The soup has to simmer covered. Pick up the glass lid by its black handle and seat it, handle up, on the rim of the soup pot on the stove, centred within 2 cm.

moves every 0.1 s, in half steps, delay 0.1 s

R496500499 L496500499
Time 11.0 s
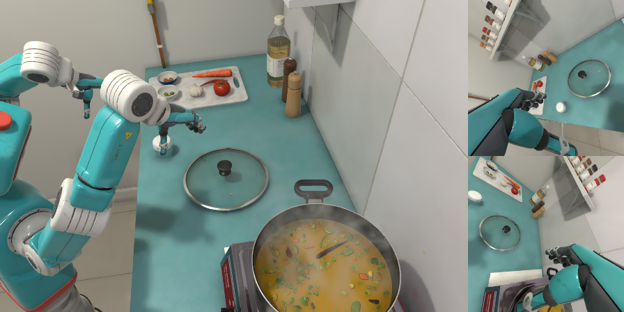C544 R471611374500600500559500580064t510492581i514569582m503570583r492570580l481569568e435616340 L423621414500600500440500420063t510508581i514431582m503430583r492430580l481431568e366612410

R494494498e503496503 L496494499e514506510
R494480498e505484504 L494480498e529508523
R496468499e505474504 L494470498e537504525
R498468499e505472504 L496468501e529496516
R496478499e505482504 L498480501e515492504
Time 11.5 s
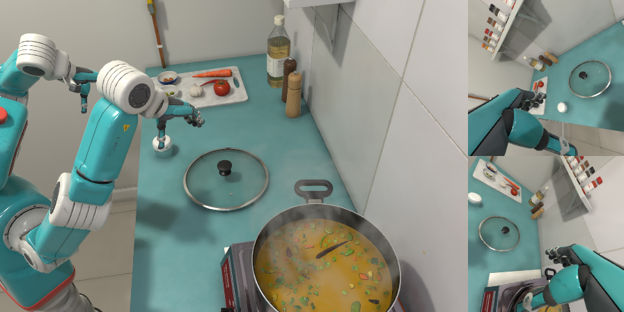C544 R471606374500600500559500580064t510492581i514569582m503570583r492570580l481569568e436611340 L423615414500600500440500420063t510508581i514431582m503430583r492430580l481431568e372612414

R496492501 Le506498500
hold
hold
hold
hold
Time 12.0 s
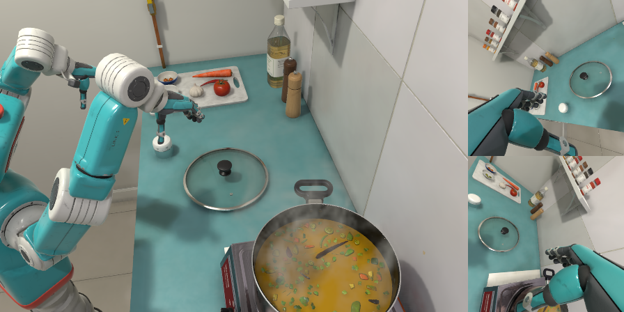C544 R471605374500600500559500580064t510492581i514569582m503570583r492570580l481569568e436610341 L423614415499600500440500420063t510508581i514431582m503430583r492430580l481431568e372612414

R493522496504504501500t500505501i500497501m500499500r500497500l500498501
R490550493510510501500t501523503i500489503m500494501
R489576489516514502500t500509502i500495501m500497500
R486590490517516505500t501525500i500487502m500491500
R484602491519516505500t500489498i500505498m500500499
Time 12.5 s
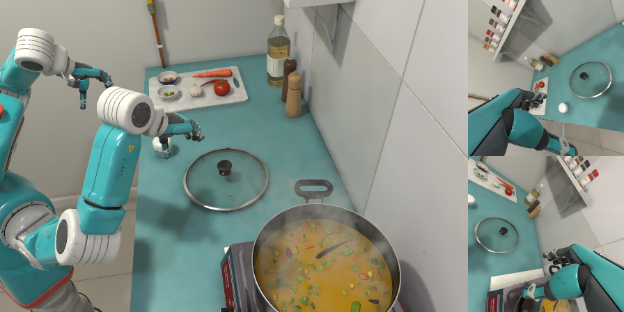C544 R470619373498600510567494574045t510508584i514560585m503565583r492567580l481567569e442624324 L423614414499600500440500420063t510508581i514431582m503430583r492430580l481431568e372612414

R481608493522518504500i500507498
R482612499522518504500m500504500
R486610506522518504500
R492606521521518506500
R498600537521520506500e497616526
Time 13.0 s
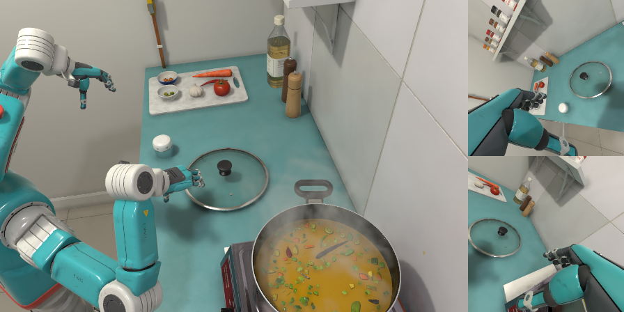C544 R468648374497595530579484560060t510496582i514564584m503567583r492567580l481567569e450660323 L423614415499600500440500420063t510508581i514431582m503430583r492430580l481431568e372612415

R503590555521520506500
R510578569522520504500
R517566581522518504500
R521556589522518504500
R524550592522520504500e514508539
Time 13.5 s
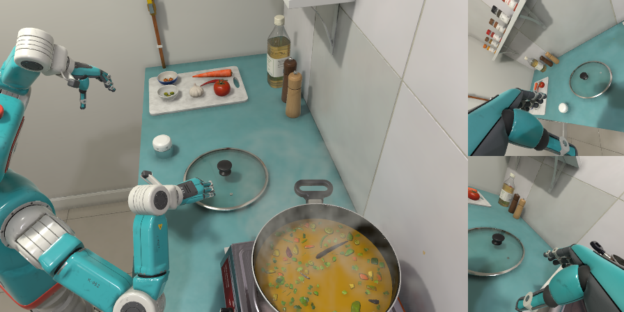C544 R471668394500588548589478541060t510495582i514564584m503567583r492567580l481567569e449674327 L423614415499600500440500420063t510508581i514431582m503430583r492430580l481431568e372612415

R526548592522520504500e511528563
R526548594522520504500
R523548596522520504500
R522546593520520503500
R521544587520518503500
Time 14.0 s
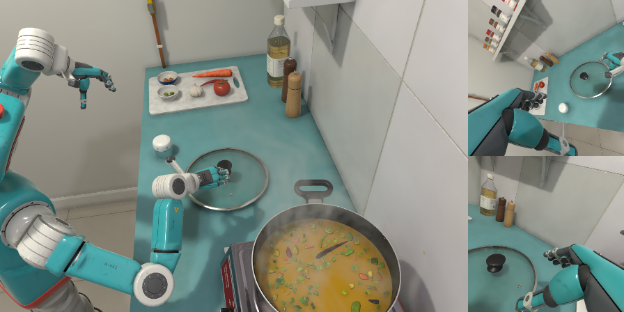C544 R479681419506577564595476520060t510495582i514564584m503567583r492567580l481567569e448684347 L423614415499600500440500420063t510508581i514431582m503430583r492430580l481431568e372612414

R518540576518516503500
R515534564516514502500
R511526551512512501500
R508518540508508500500
R502510521506504502500
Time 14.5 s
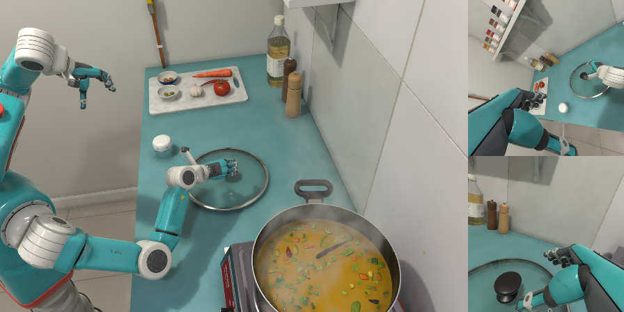C544 R483689436512568572597477506060t510495582i514564584m503567583r492567580l481567569e442689363 L423614415499600500440500420063t510508581i514431582m503430583r492430580l481431568e372612414

R498502506502502501500
hold
hold
hold
hold
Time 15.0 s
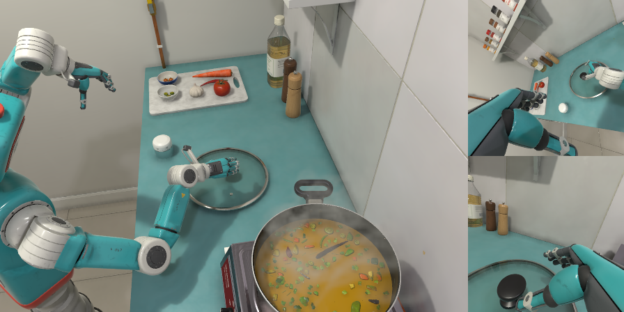C544 R483690437512568573597477505060t510495582i514564584m503567583r492567580l481567569e442689364 L423614414499600500440500420063t510508581i514431582m503430583r492430580l481431568e372612414

R495498496
R495496496
hold
hold
R496498499
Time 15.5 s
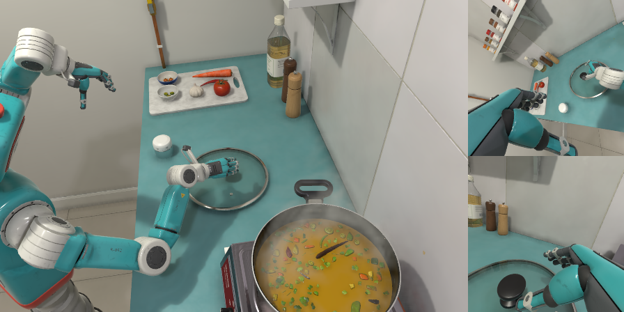C544 R483689437512568573597477505060t510495582i514564584m503567583r492567580l481567569e442689363 L423614415499600500440500420063t510508581i514431582m503430583r492430580l481431568e372612414

hold
R495504503504500499500
R495514511511502499500
R495524519515504498500
R495530526521504498500
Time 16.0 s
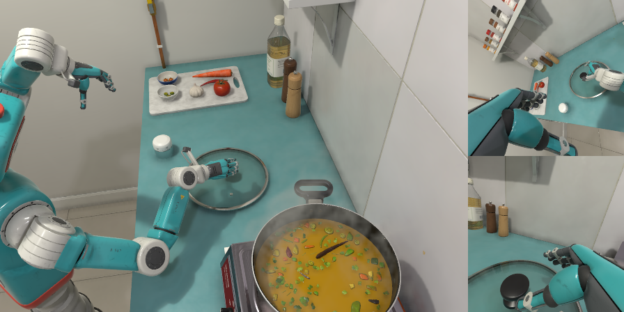C544 R483692439514563577597476502060t510495582i514564584m503567583r492567580l481567569e440691365 L423614414499600500440500420063t510508581i514431582m503430583r492430580l481431568e372612414

R495536526524504496500
R495536524524506496500
R496536522519504497500
R495534519513502497500
R496528515
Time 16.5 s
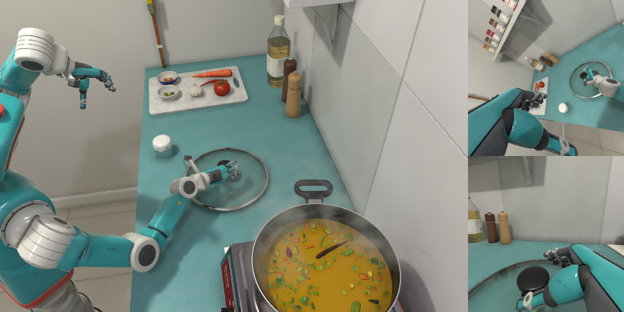C544 R483702446518547586596474494060t510495582i514564584m503567583r492567580l481567569e432695371 L423614415499600500440500420063t510508581i514431582m503430583r492430580l481431568e372612414

R497522512
R498514506
hold
hold
hold
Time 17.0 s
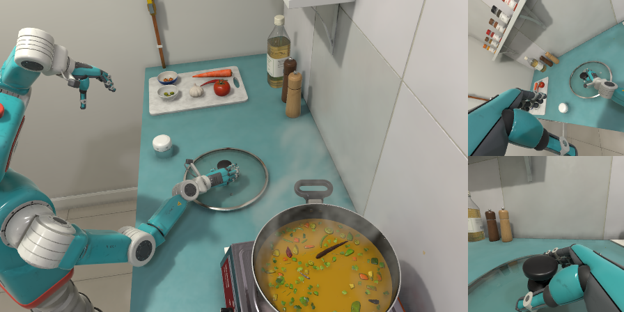C544 R483705448518547586596474494061t510495582i514564584m503567583r492567580l481567569e430695373 L423614414499600500440500420063t510508581i514431582m503430583r492430580l481431568e372612414

R496498499t500505500i500499499m500495500r500495500l500499501
Ri500499499
Rt500505500i500502499r500495500
Rt500504500i500504499m500495500r500495500l500497502
Rt500505500m500495500r500495500l500496502
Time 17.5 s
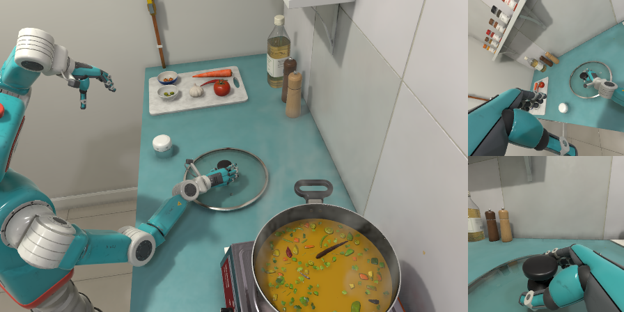C544 R483705448518547586596474494052t510501582i514564584m503561583r492561580l481565570e430694374 L423614415499600500440500420063t510508581i514431582m503430583r492430580l481431568e372612414

Rt500505500m500495500r500495500
Rt500504500m500495500r500495500l501497501
Rt500504500i500501500m500495500r500495500l501496501
Rt500504500m500495500r500495500l500496501
Rt500504500m500495500r500495500l500493501
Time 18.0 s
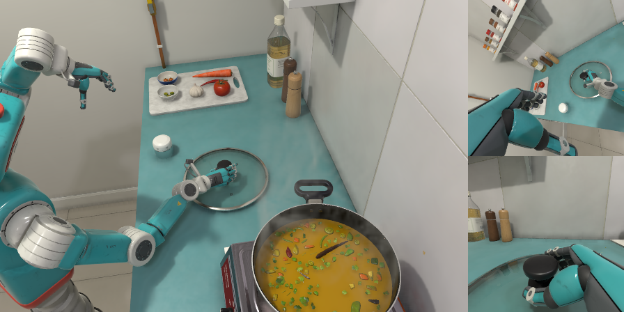C544 R483706448518547586596474494043t510507582i514568583m503553583r492553580l482559572e430695374 L423614415499600500440500420063t510508581i514431582m503430583r492430580l481431568e372612414

Rt500504500i500501500m500495500r500495500
Rt500504500m500495500r500495500l500495500
Rt500504500m500495500r500495500l500496500
Rt500504500m500495500r500495500l500496500
Rt500504500m500495500r500500499l500496500
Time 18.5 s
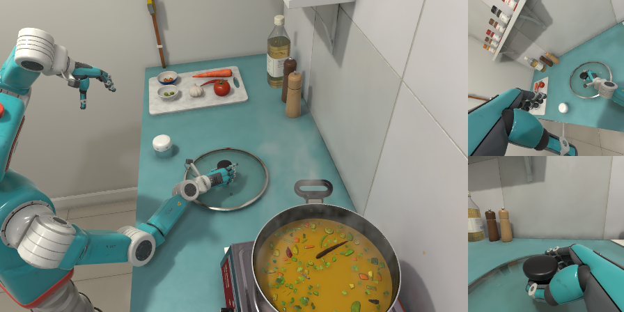C544 R483705448518547586596474494034t510513582i514568583m503546583r492548581l482552572e430694374 L423614414499600500440500420063t510508581i514431582m503430583r492430580l481431568e372612414

Rt500504500m500495500r500501500l500496500
Rt500504500m500494500l500496500
Rt500504500m500499500l499496500
Rt499505500l499496500
Rt500504499i500498501m500496499l499501500
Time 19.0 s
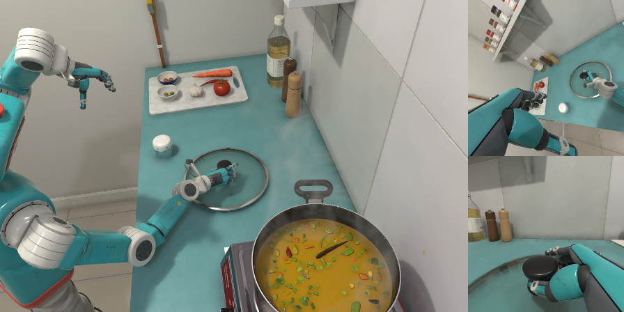C544 R483705448518547586596474494029t510517583i514568583m503543584r492549581l483549572e430694374 L423614414499600500440500420063t510508581i514431582m503430583r492430580l481431568e372612414

Rt501513496i500493502m500493497
Rt502520491i500488502m500490496r500499499
Rt502521491i500489502m501489495l499500500
Rm501488495r500496499l499498500
Ri499495501
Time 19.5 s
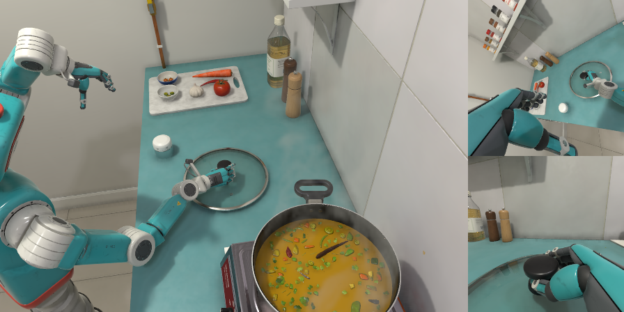C544 R483705448518547586596474494023t511520582i514561584m503543583r492549580l483550572e430694374 L423614415499600500440500420063t510508581i514431582m503430583r492430580l481431568e372612414

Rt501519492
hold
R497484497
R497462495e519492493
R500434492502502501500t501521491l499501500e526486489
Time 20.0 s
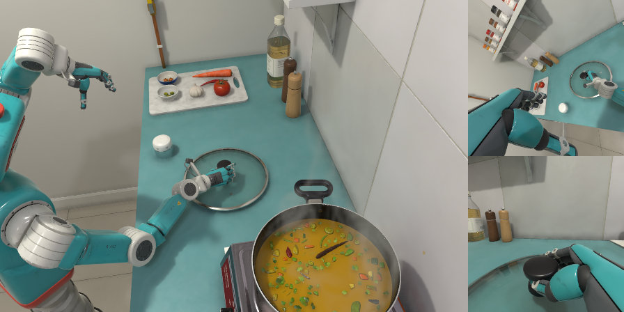C544 R483703448518547586596474494023t510519582i513561584m502542583r491548580l482549572e431694372 L423615415499600500440500420063t510508581i514431582m503430583r492430580l481431568e372612414

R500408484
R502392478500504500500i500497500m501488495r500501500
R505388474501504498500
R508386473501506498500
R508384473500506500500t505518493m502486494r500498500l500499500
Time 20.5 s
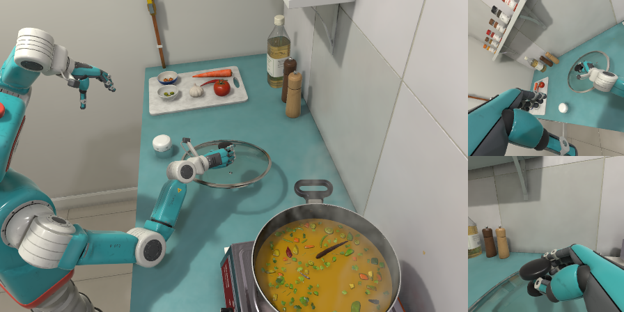C544 R485677443522547586596474490011t506526579i514556585m502538582r492547580l482550572e439689370 L423614415499600500440500420063t510508581i514431582m503430583r492430580l481431568e372612414

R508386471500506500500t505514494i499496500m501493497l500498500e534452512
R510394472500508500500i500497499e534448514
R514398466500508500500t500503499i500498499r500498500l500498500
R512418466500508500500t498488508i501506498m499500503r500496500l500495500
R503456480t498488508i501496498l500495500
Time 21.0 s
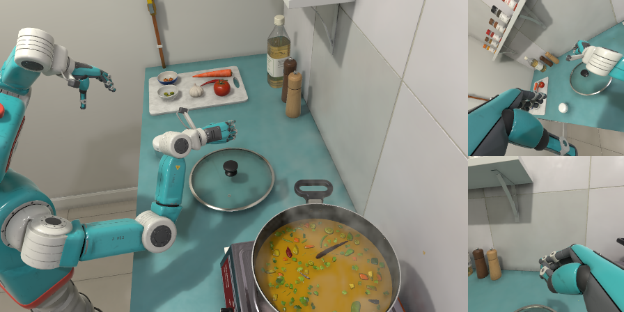C544 R489650434527547584595474484000t512537576i513551585m503532581r492544580l482547572e447677373 L423614415499600500440500420063t510508581i514431582m503430583r492430580l481431568e372612414

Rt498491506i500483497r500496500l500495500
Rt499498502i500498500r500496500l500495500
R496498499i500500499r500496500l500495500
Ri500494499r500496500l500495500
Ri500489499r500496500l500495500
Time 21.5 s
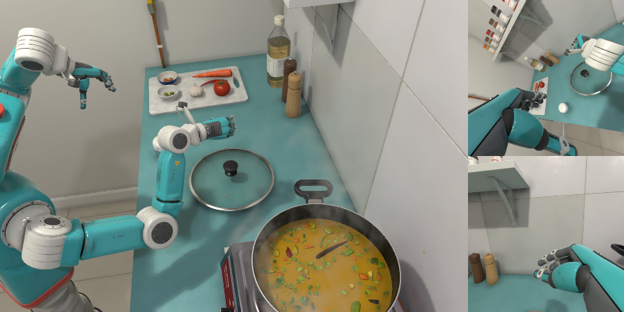C544 R489648434528547584595474483000t511530582i514544584m502532583r492538580l482539572e447676373 L423614415499600500440500420063t510508581i514431582m503430583r492430580l481431568e372612414

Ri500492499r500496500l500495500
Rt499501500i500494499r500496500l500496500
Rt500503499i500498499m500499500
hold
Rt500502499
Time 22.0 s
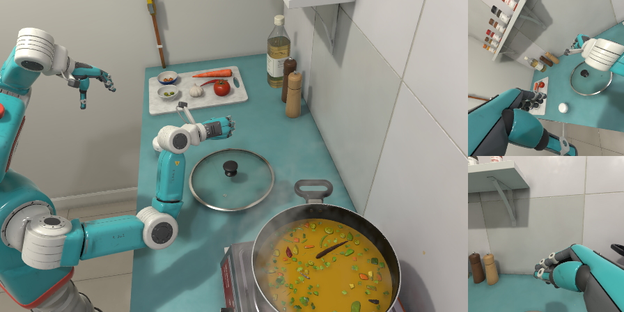C544 R489648434528547584595474483000t510530582i514536583m502532583r492533580l482534572e447676373 L423614415499600500440500420063t510508581i514431582m503430583r492430580l481431568e372612414

hold
Rt500506498i499496499m501498499
R496502499t500506498m500499499
R496518501496498501500t499496501i500504501m500507501r499508502l498507502
R496538501491496502500t499478502i500519501m499519502r499523503l497521501
